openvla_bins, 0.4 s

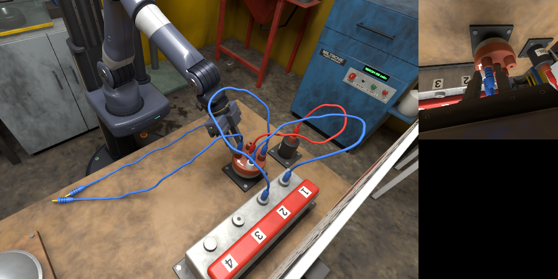R 81 17 710, 43 78 45, 51 -62 60, 28. Base. Camera 661, 7 -66 -74

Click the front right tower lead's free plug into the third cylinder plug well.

101 112 129 124 126 129 66 128 128 128
